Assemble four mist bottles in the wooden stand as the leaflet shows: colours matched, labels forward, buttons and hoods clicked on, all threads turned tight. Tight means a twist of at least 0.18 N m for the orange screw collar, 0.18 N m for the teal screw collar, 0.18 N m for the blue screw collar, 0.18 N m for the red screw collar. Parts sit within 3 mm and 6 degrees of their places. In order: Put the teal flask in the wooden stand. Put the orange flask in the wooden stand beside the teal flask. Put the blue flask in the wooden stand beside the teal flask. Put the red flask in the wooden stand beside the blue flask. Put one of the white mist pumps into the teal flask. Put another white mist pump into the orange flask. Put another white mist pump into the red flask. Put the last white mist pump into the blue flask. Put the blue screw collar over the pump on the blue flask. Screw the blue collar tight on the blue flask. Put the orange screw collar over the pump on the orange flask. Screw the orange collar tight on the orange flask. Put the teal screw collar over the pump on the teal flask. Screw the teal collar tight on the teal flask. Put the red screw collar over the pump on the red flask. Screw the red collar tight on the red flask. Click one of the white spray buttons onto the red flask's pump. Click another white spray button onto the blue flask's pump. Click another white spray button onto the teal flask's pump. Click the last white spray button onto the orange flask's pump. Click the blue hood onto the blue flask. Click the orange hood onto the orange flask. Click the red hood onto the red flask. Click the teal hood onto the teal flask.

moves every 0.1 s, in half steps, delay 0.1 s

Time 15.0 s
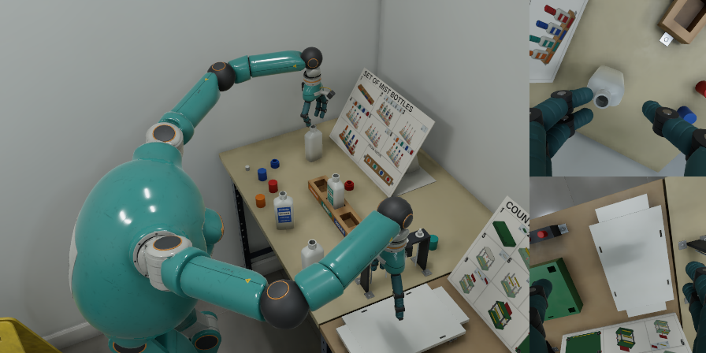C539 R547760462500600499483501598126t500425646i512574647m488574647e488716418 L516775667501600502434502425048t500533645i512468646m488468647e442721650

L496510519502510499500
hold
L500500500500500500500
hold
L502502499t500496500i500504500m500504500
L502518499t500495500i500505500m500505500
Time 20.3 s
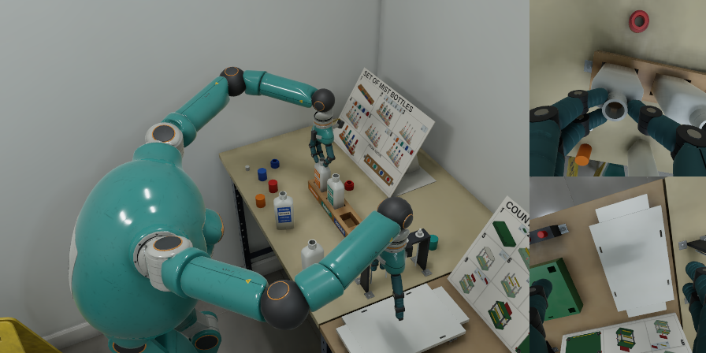C539 R547760462500600499483501598126t500425646i512574647m488574647e488716418 L520787619498600502551503414019t500518645i512482647m488482647e452721644

L485466484500490500500t500515500i500486500m500486500
L470474467500478500500i500489500
L454478447500466500500m500492500
L440480433500458500500i500497500
L433482427500454500500e484476504
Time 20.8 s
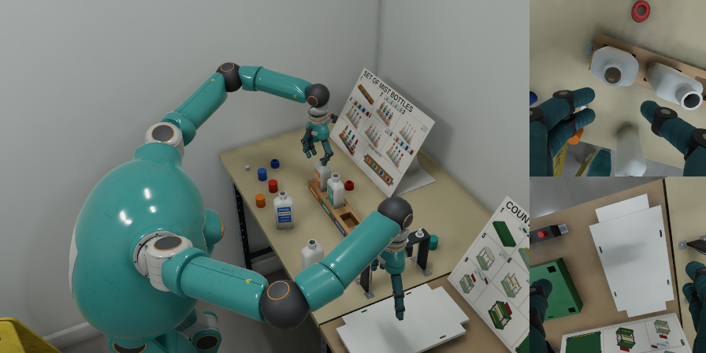C539 R547760462500600499483501598126t500425646i512574647m488574647e488716418 L513779610498600502566503425047t500533645i512469646m488469647e448717646

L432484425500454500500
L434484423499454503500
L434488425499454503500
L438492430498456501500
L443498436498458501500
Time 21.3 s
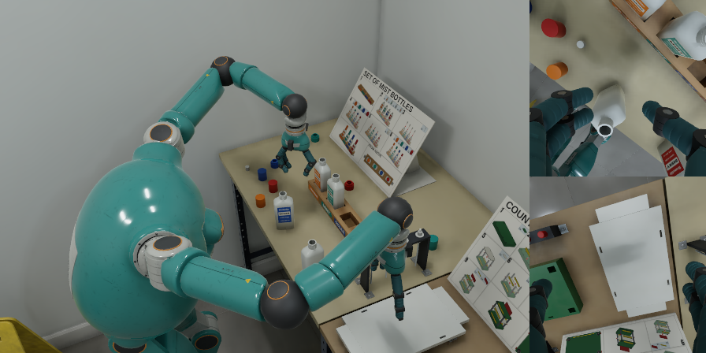C539 R547760462500600499483501598126t500425646i512574647m488574647e488716418 L496775592498600502590503456048t500533645i512468646m488468647e446713646

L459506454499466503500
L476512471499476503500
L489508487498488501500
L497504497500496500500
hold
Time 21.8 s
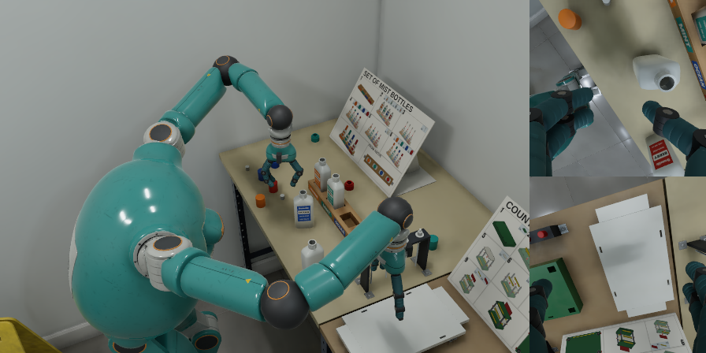C539 R547760462500600499483501598126t500425646i512574647m488574647e488716418 L486776581497600500598503481048t500533645i512468646m488468647e448712644

hold
L515492501e503492497
L532484500e513492489
L556484502e523496482
L575490501
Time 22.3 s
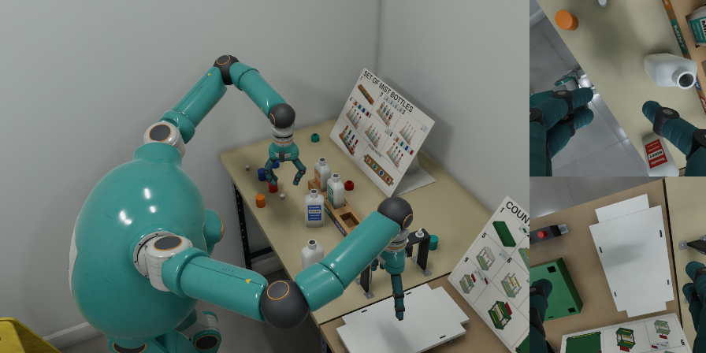C539 R547760462500600499483501598126t500425646i512574647m488574647e488716418 L490775582497600500598503481048t500533645i512468646m488468647e449711643

L578498502
L567506502
L546514502
L526518501
L511512500
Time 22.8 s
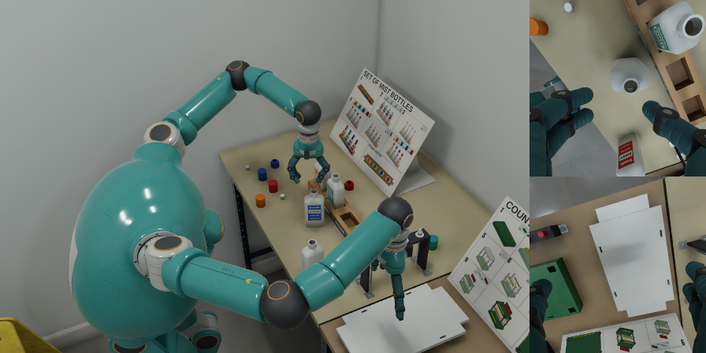C539 R547760462500600499483501598126t500425646i512574647m488574647e488716418 L508776582496600500598504481048t500533645i512468646m488468647e459714636

hold
hold
L506518500t500496500i500504500m500504500
L513536499t500495500i500505500m500505500
L511544500
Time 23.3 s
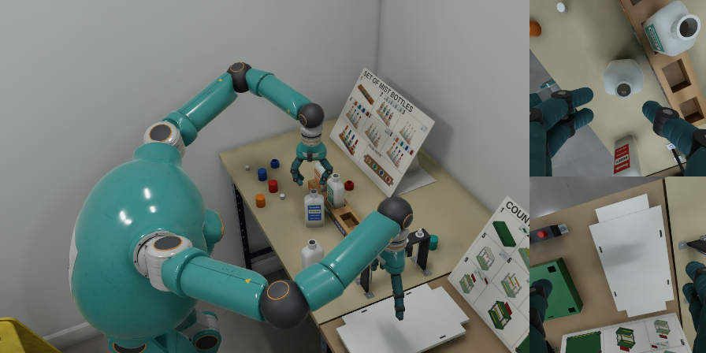C539 R547760462500600499483501598126t500425646i512574647m488574647e488716418 L509779582497600500598503481045t500532645i512470646m488470647e460716635

L507540502t500495500i500505500m500505500
L503534501t500495500i500505500m500505500
L500526500t500495500i500505500m500505500
L500516500t500495500i500505500m500505500
L500510500t500495500i500505500m500505500
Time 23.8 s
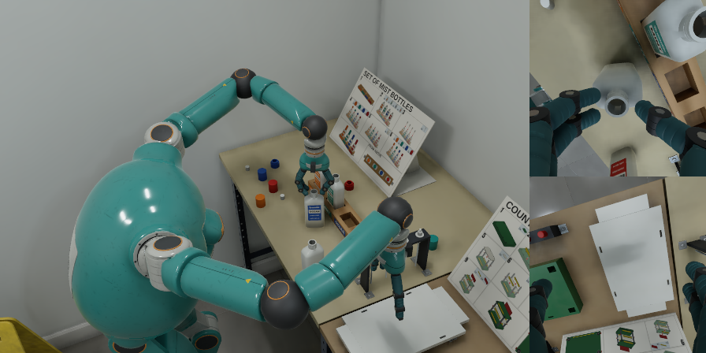C539 R547760462500600499483501598126t500425646i512574647m488574647e488716418 L511788582497600500598503481032t500525645i512476646m488476646e461719635

Lt500495500i500505500m500505500
Lt500495500i500505500m500505500
Lt500495500i500505500m500505500
Lt500495500i500505500m500505500
L502496499t500501500i500499500m500505500
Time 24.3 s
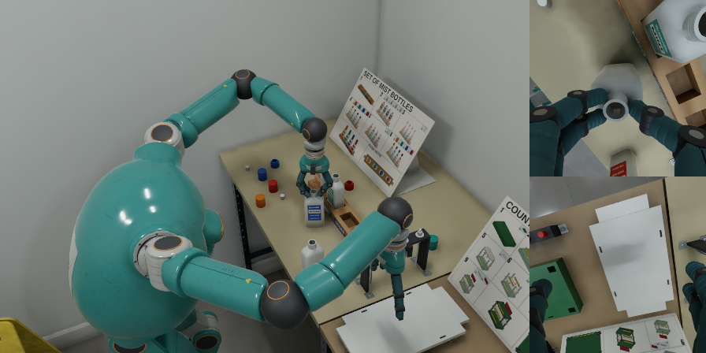C539 R547760462500600499483501598126t500425646i512574647m488574647e488716418 L511789582497600500598503481018t500518645i512483647m488483647e461720635

L502480499500504500500t500497499i500502499m500502499
L502460499500512500500t500492497i500506498m500505498e497476497
L506438493500532500500t500486495i500510497m500508497
L515430483500554500500t500489496i500507498m500506498
L532446466500564500500i500508497m500507497
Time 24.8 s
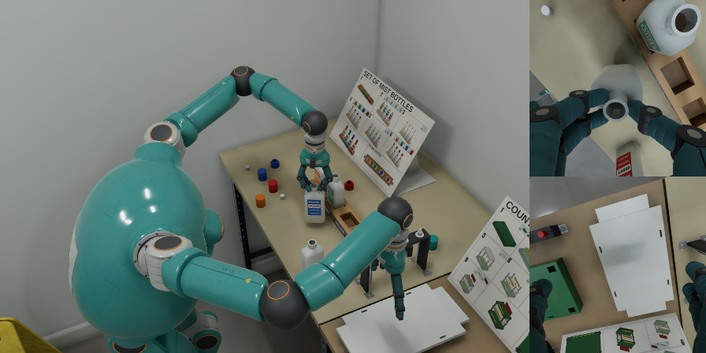C539 R547760462500600499483501598126t500425646i512574647m488574647e488716418 L512779581497600501594503465015t500516645i512484646m488485647e462715633

L549468455500564500500t500490496m500508497
L568482461500568500500t500489496i500509497m500509497
L582488475500574500500t500487495i500510497m500510497
L585494497499572498500t500486494i500511496m500510496
L575502516501564497500
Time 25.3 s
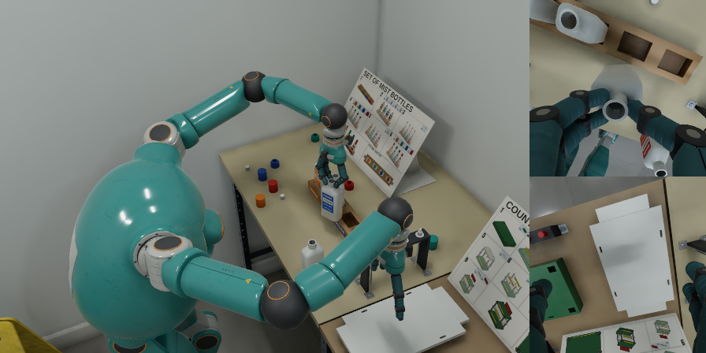C539 R547760462500600499483501598126t500425646i512574647m488574647e488716418 L529772572497600502553503415014t500516645i512484646m488485647e473716618

L550512519501548497500
L524518512499532498500
L508514505499516498500
hold
hold
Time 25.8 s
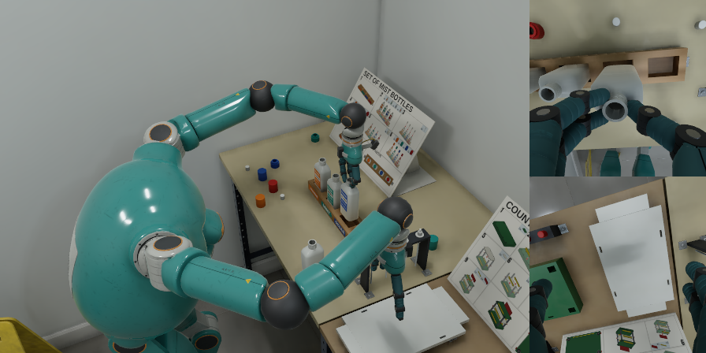C539 R547760462500600499483501598126t500425646i512574647m488574647e488716418 L538774575499600502524502403014t500516645i512484646m488485646e476719614

L500500500502500499500
hold
L500502500
L501514504500494500500
L502528506500488500500
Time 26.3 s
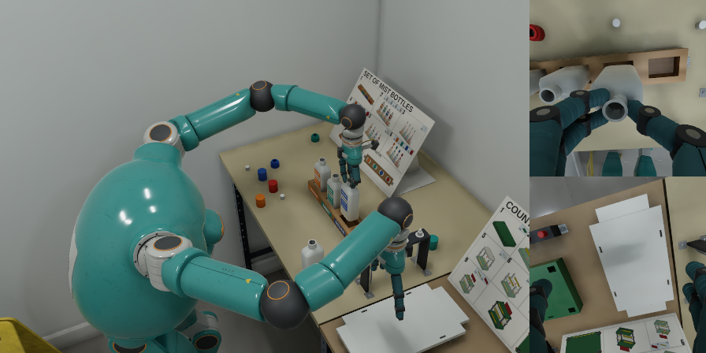C539 R547760462500600499483501598126t500425646i512574647m488574647e488716418 L538775575499600503524503403014t500516645i512484646m488485646e476720614

L501532504500490500500
L499528503
L498528501
L499530498
L499532498
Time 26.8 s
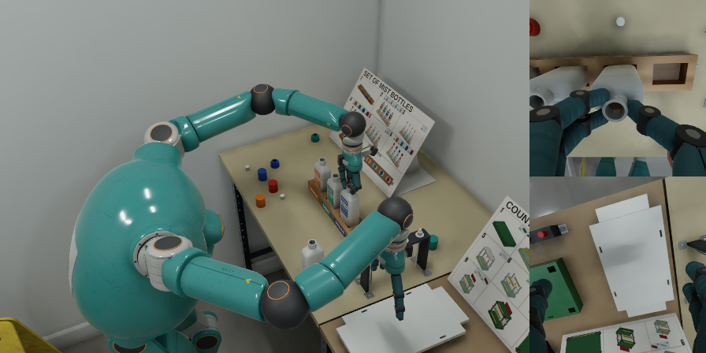C539 R547760462500600499483501598126t500425646i512574647m488574647e488716418 L538783576499600503529503404014t500516645i512484646m488485646e476724615

L499528498
L501516497
hold
hold
hold
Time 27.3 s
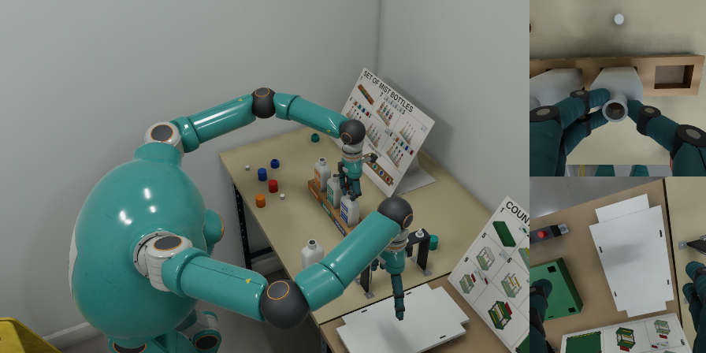C539 R547760462500600499483501598126t500425646i512574647m488574647e488716418 L538788575499600503529503404014t500516645i512485646m488485646e476725615

hold
Lt500490496i500508497m500508497
L500502500500502500500t500497499i500503499m500503499
L500498500t500501500i500499500m500499500
L500492500t500502500i500498500m500498500
L500474500498502501500t500503500i500497500m500496500
L496458495498508501500t500504500i500496500m500496500e497472499
L481452473500530500500t500512500i500488500m500488500
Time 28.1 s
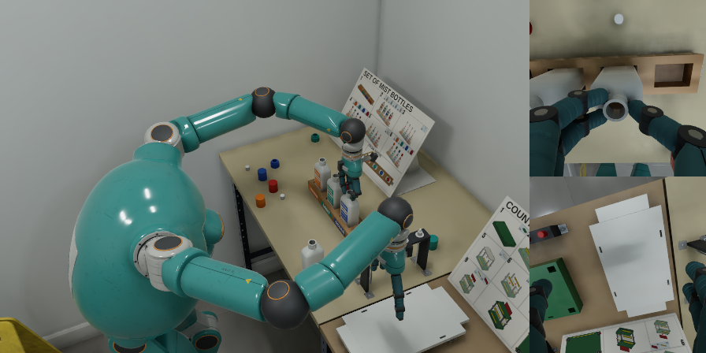C539 R547760462500600499483501598126t500425646i512574647m488574647e488716418 L538785575499600503528503404019t500519645i512482646m488483646e476724615

L465458449502552499500t500513500i500487500m500487500
L452468426500564500500m500489500
L443478415500570500500i500494500
L439488408500570500500
L438492406500566500500t500501500
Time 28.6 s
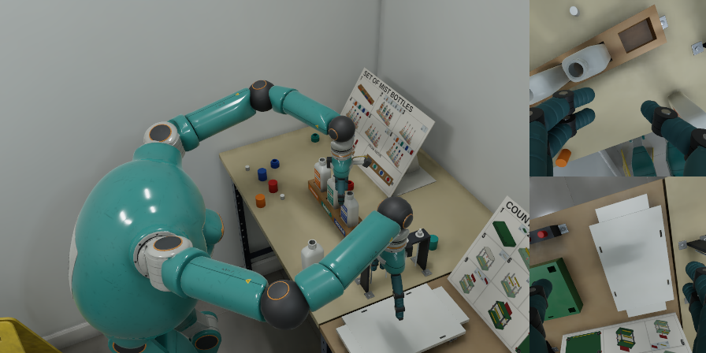C539 R547760462500600499483501598126t500425646i512574647m488574647e488716418 L526775558501600503475503403046t500532645i512469647m488469647e477718612

L439494408499566503500
L439496408499566503500
L441500414500564500500
L446506422500560500500
L462512442498548501500
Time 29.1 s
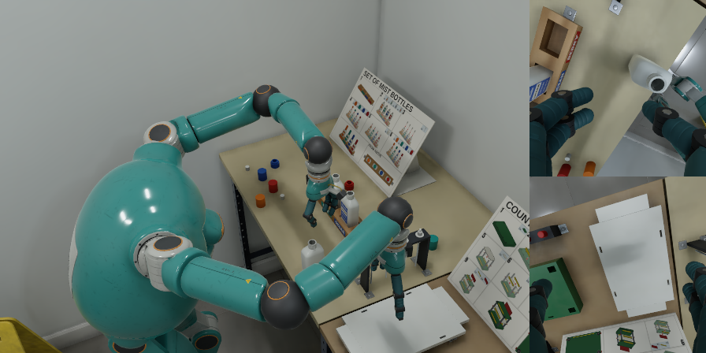C539 R547760462500600499483501598126t500425646i512574647m488574647e488716418 L510774534502600502423503436047t500533645i512468647m488468647e480718601

L477514464498534501500
L489510483500518500500
hold
hold
hold
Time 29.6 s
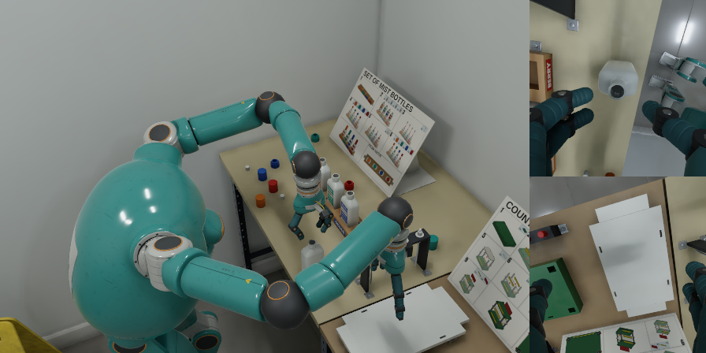C539 R547760462500600499483501598126t500425646i512574647m488574647e488716418 L505776527503600501411503454047t500533645i512468647m488468647e482719598

L501518502t500495500i500505500m500505500
L501536502
L498544501t500495500i500505500m500505500
L500540500t500495500i500505500m500505500e503516501
L500534500t500495500i500505500m500505500e502512499
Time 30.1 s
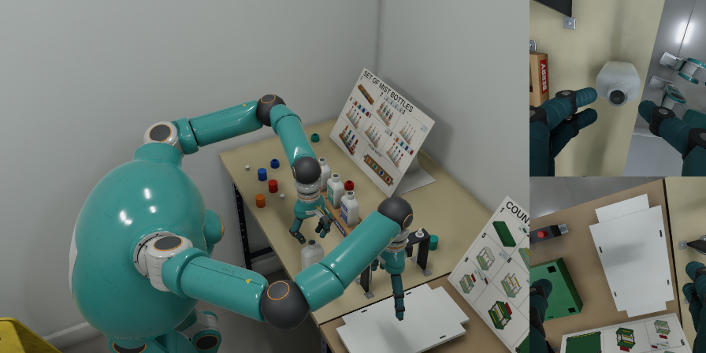C539 R547760462500600499483501598126t500425646i512574647m488574647e488716418 L505784527502600501412503453038t500528646i512473647m488473646e482723598

L500526500t500495500i500505500m500505500e501514502
L500516500t500495500i500505500m500505500e500508500
L500510500t500495500i500505500m500505500
Lt500495500i500505500m500505500
Lt500495500i500505500m500505500
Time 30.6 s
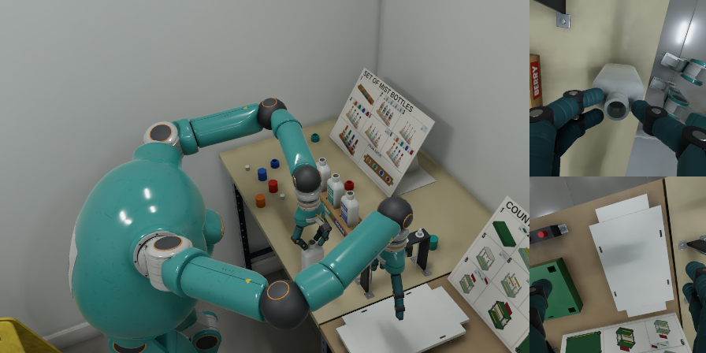C539 R547760462500600499483501598126t500425646i512574647m488574647e488716418 L505789527503600501412503453025t500521645i512479647m488479646e482725598

Lt500495500i500505500m500505500
Lt500495500i500505500m500505500
L500498500t500499500i500501500m500501500
L500486500t500494497i500504498m500504498
L503472503501496502500t500489495i500508497m500508497
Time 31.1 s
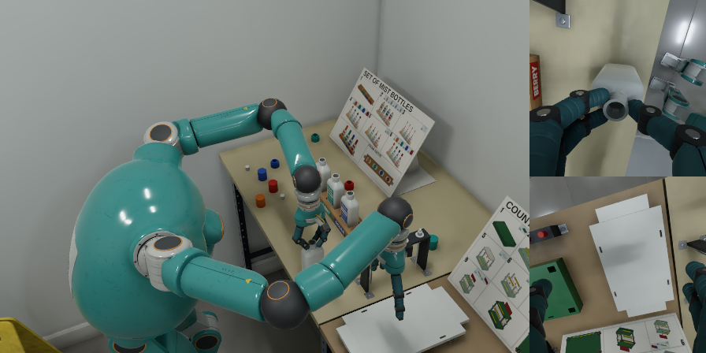C539 R547760462500600499483501598126t500425646i512574647m488574647e488716418 L505788527502600501412503453017t500518646i512484647m488484647e482724598

L523466515501476502500t500485494i500511496m500510496
L545468528500452500500m500510496
L565472539500432500500i500511496m500511496
L577472549500422500500
L583474554500420500500
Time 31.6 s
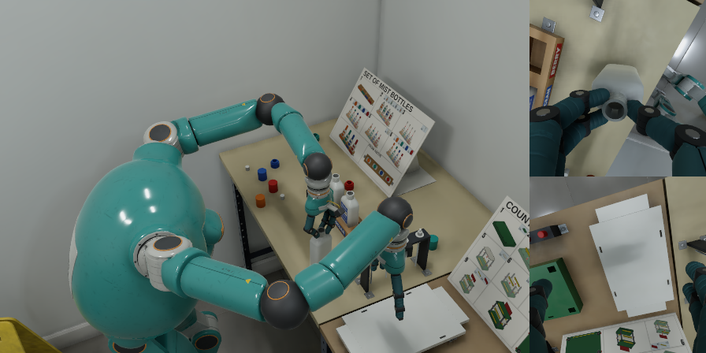C539 R547760462500600499483501598126t500425646i512574647m488574647e488716418 L516780534501600502436502423014t500515645i512484646m488484646e481720599

L586474555500418500500
L587476552501418497500
L582480552501420497500
L574486546502424499500
L563492540500432500500
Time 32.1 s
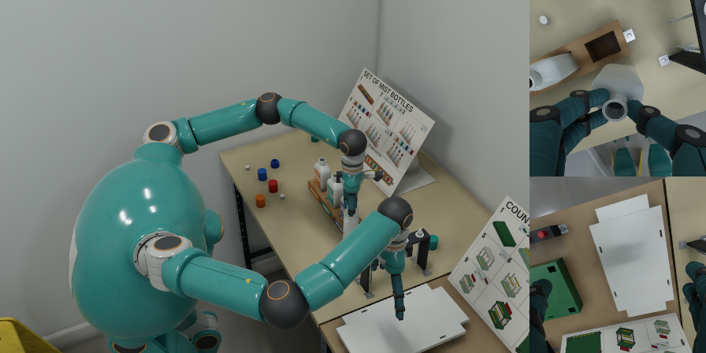C539 R547760462500600499483501598126t500425646i512574647m488574647e488716418 L537774547499600502500502400014t500515645i512484646m488485646e482719596

L542502526501450497500
L525508516501466497500
L511508506502482499500
hold
hold
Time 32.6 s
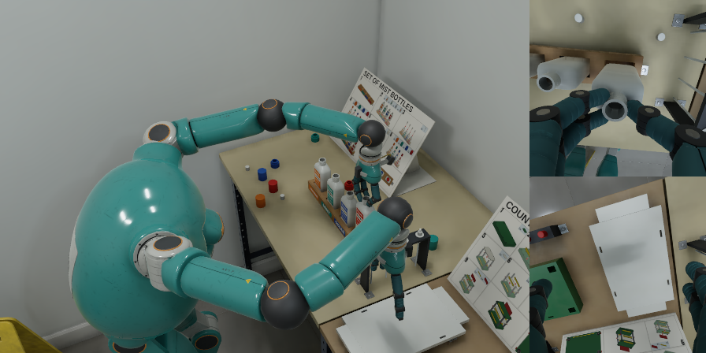C539 R547760462500600499483501598126t500425646i512574647m488574647e488716418 L547775554498600502541503409014t500515645i512484646m488485646e483720589

hold
L500514500499500498500
L499528503499498498500
L500532504
L501526502
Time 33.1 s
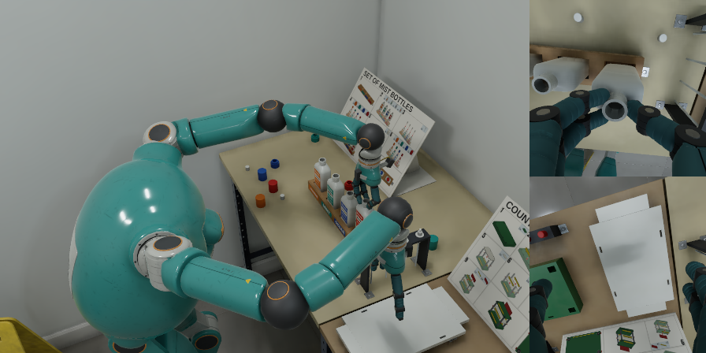C539 R547760462500600499483501598126t500425646i512574647m488574647e488716418 L547779554499600503542503409014t500515645i512484646m488485646e483723591

L500528500
L499530498
L499530498
L499528498
L499518498
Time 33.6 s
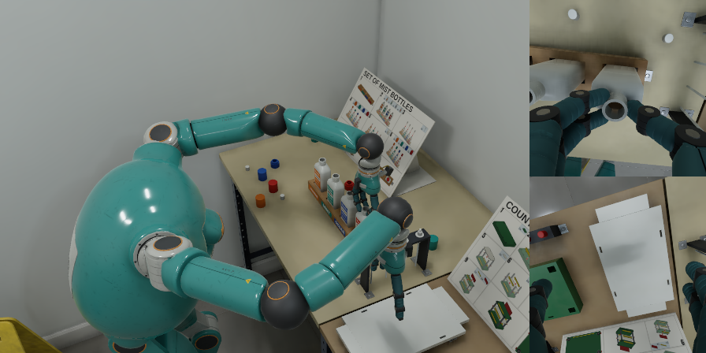C539 R547760462500600499483501598126t500425646i512574647m488574647e488716418 L547786554499600503542503409014t500515645i512484646m488485646e484727591

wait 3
Lt500493497i500506498m500505498
Lt500499500i500500501m500501500
L500498500t500502500i500498500m500498500
L501492502t500502500i500497500m500497500
L501478502t500503500i500496500m500496500
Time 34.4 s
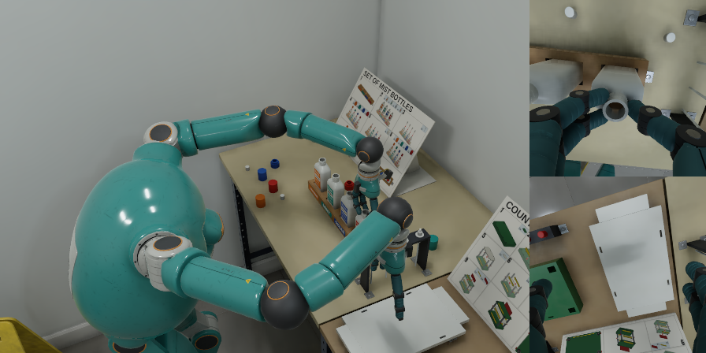C539 R547760462500600499483501598126t500425646i512574647m488574647e488716418 L547787553499600503542503409016t500517646i512483647m488484647e484727591

L497464497t500508500i500492500m500492500
L479462485t500509500i500492500m500492500
L457466472
L440470461
L434472457
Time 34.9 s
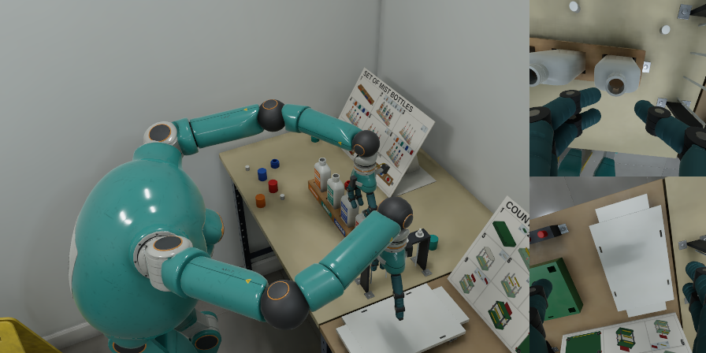C539 R547760462500600499483501598126t500425646i512574647m488574647e488716418 L541779549499600503542503409035t500527646i512474647m488475646e482721595

L443480464499500503500e494476513
L460486475
L480494486
hold
hold
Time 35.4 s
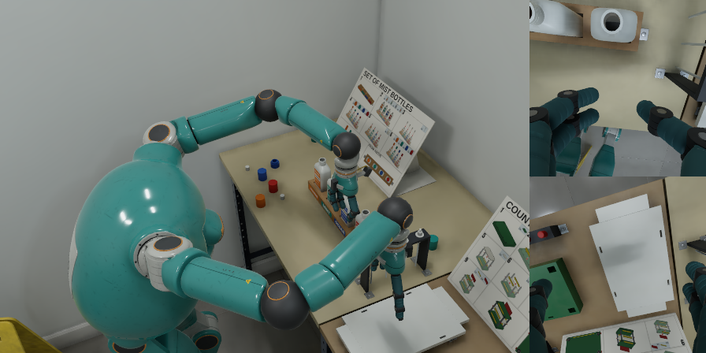C539 R547760462500600499483501598126t500425646i512574647m488574647e488716418 L530775542499600502542503409036t500527645i512474647m488474646e481717597

hold
B504500500
B515499500
B530497500
B544495500
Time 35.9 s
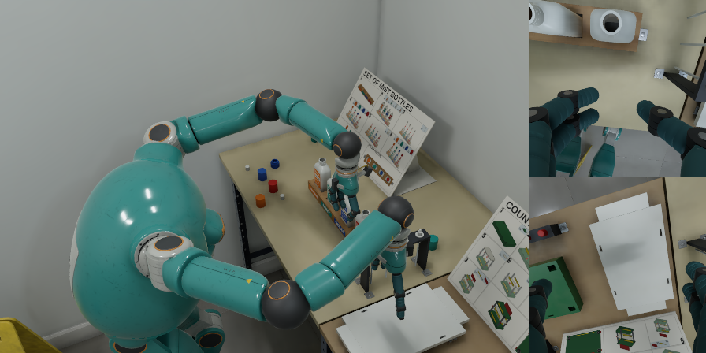C539 R548759462500600499483501598126t500425646i512574647m488574647e490716418 L531774542499600502542502409036t500527645i512474647m488474646e484717598

B553495501
B556495501
B552495500
B543495500
B530497500
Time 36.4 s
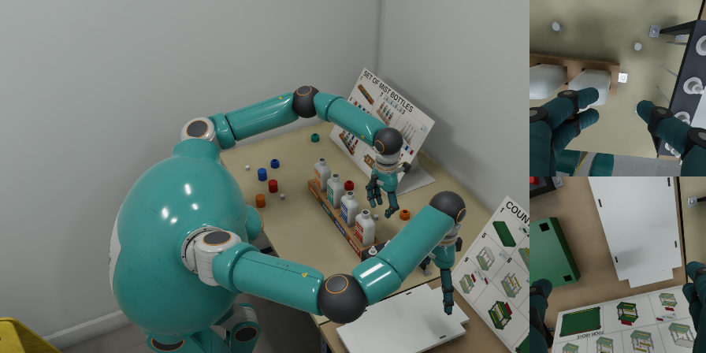C539 R579760465500600499483501598126t500425646i512574647m488574647e522716421 L562775545498600502543503410036t500527645i512474647m488474646e515717600

B515499500
hold
hold
hold
hold
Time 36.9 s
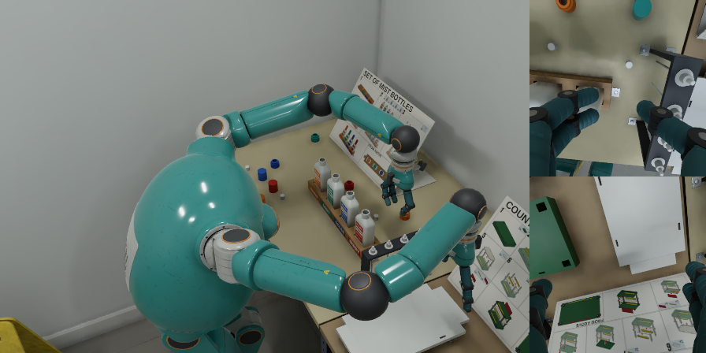C539 R584760465500600499483501598126t500425646i512574647m488574647e525716421 L567774545499600502542502409036t500527645i512474647m488474646e519717600

hold
hold
hold
hold
hold
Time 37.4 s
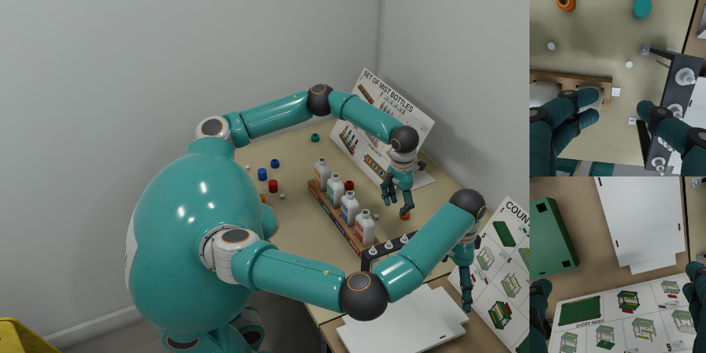C539 R584760465500600499483501598126t500425646i512574647m488574647e526716421 L567775545499600502542503410036t500527645i512474647m488474646e519717600

hold
Lt500504501i500496501m500496501
Lt500517505i500483504m500483504
Lt500534503i500466503m500468503
Lt500540500i500463500m500464501
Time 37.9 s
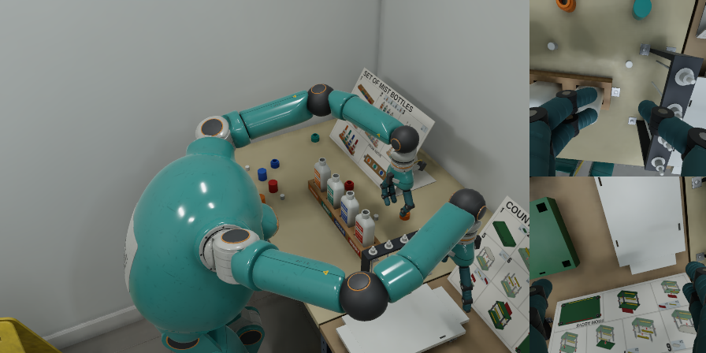C539 R584760465500600499483501598126t500425646i512574647m488574647e526716421 L567775545498600502542503410045t500532647i512469648m488469648e519717600

Lt500530497i500467496m500467497
Lt500517496m500479496
Lt500510497
hold
Lt500500499i500501499m500500499
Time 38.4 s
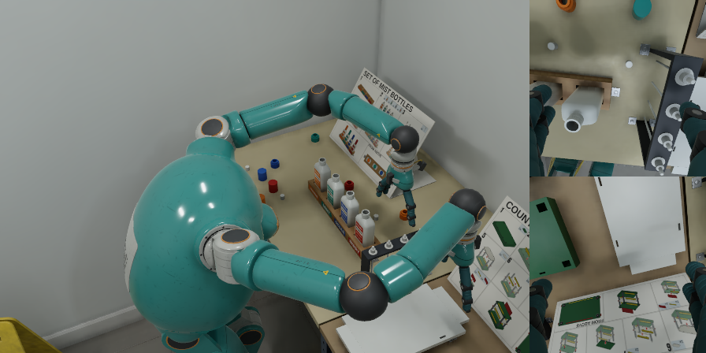C539 R584760465500600499483501598126t500425646i512574647m488574647e526716421 L567775545498600502542503410126t500573646i512427647m488427647e519717600

L495494487t500489500i500510500m500509500
L490488468500502500500t500487500i500512500m500512500
L482488443t500489500i500512500m500511500
L473492420501502502500t500492499i500511499m500511499
L470498411503504501500t500494500i500511500m500511500
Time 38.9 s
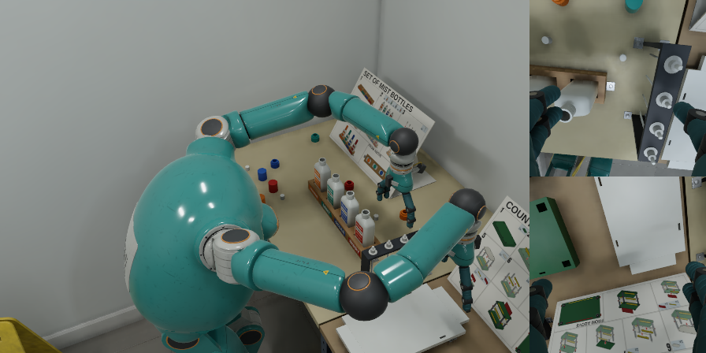C539 R584760465500600499483501598126t500425646i512574647m488574647e526716421 L564773536498600502542503409106t500562646i512440647m488439647e520716593

L473504414t500495500i500512500m500511500
L479512435t500494500i500512499m500512500
L487518462500502500500t500493500i500512495m500512496
L495516482t500492500i500512490m500511492
L498508494t500491499i500513485m500513485
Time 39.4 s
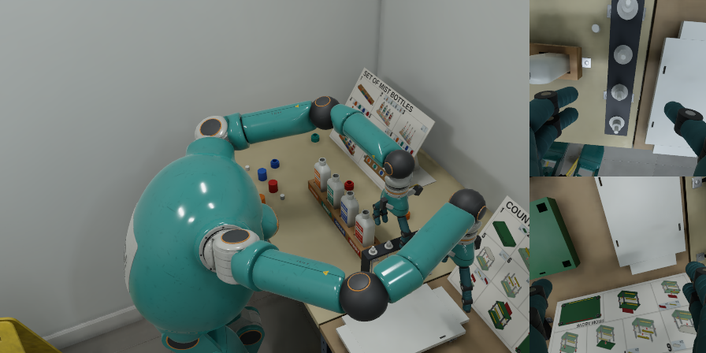C539 R584760465500600499483501598126t500425646i512574647m488574647e526716421 L559775519498600504539504408078t500553646i512458644m488457645e521717581

Lt500491497i500510488m500511487
Lt500491493i500503493m500504493
Lt500491490i500502498m500503497
L500510500t500495493i500505500m500503499
L498528501t500496494i500505500m500504499
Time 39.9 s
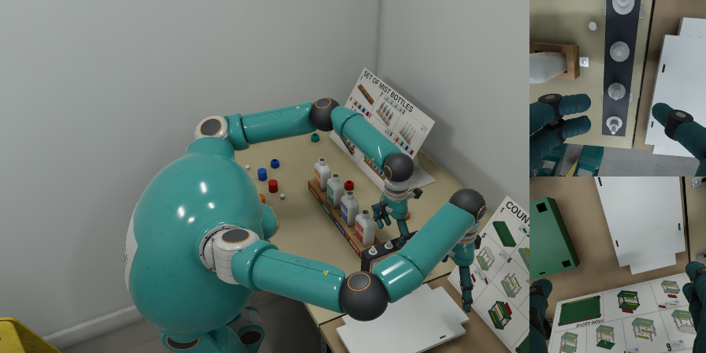C539 R584760465500600499483501598126t500425646i512574647m488574647e526716421 L559776519498600504539504408054t500540640i512469631m488468632e521717581

L498540501t500497495i500505500m500505500
L500542500t500496494i500505500m500505500
L500538500t500496496i500505500m500505500
L498532501t500496498i500505500m500505500
L500520500t500496499i500505500m500505500
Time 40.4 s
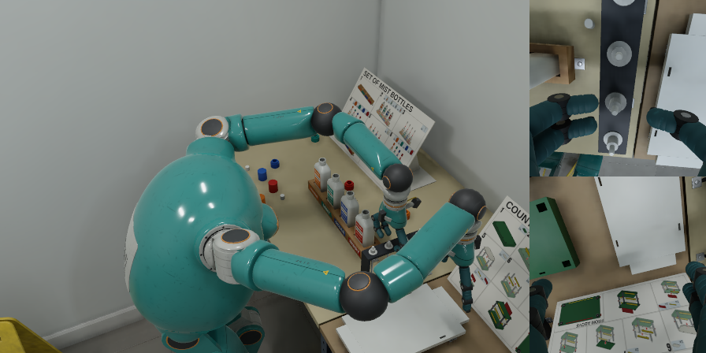C539 R584760465500600499483501598126t500425646i512574647m488574647e526716421 L558786519498600504539504408040t500533630i512477631m488476631e522723582

L500512500t500496500i500505500m500505500
L500506500t500496500i500505500m500505500
Lt500493500i500505500m500505500
Lt500493500i500505500m500505500
L500500500t500494500i500505500m500505500
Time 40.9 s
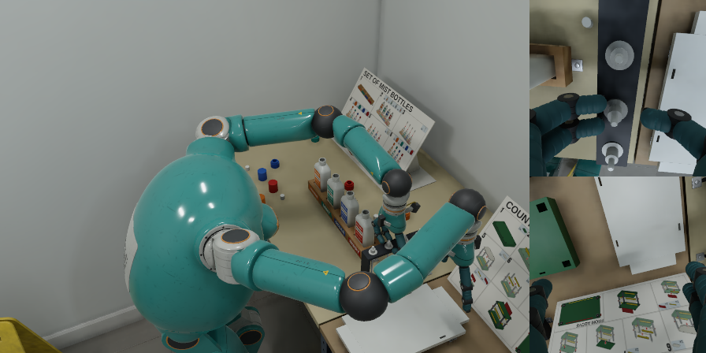C539 R584760465500600499483501598126t500425646i512574647m488574647e526716421 L558788519498600504539504408026t500526630i512484631m488483631e522724582

Lt500495500i500505500m500505500
Lt500495500i500505500m500505500
Lt500495500i500505500m500505500
Lt500495500i500505500m500505500
Lt500494500i500505500m500505500
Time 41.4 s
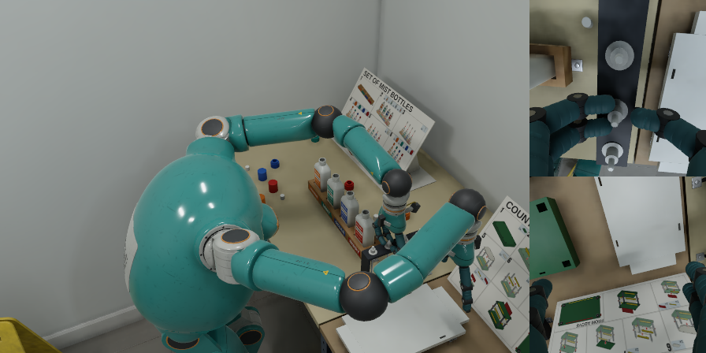C539 R584760465500600499483501598126t500425646i512574647m488574647e526716421 L558788519498600503539504408011t500518630i512491631m488489631e522724582

Lt500494500i500505500m500506500
Lt500494499i500500499m500500499
Lt500499499i500501499m500501499
Lt500498498i500502498m500503498
Lt500497497i500505498m500506497
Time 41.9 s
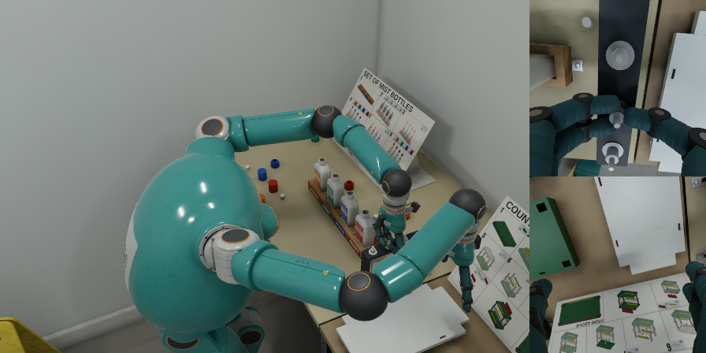C539 R584760465500600499483501598126t500425646i512574647m488574647e526716421 L558788519498600503539504408003t500513630i512493631m488491631e522724582

Lt500495497
hold
Li500503499m500505498
L500488500t500495498i500503499
L500466500i500504498
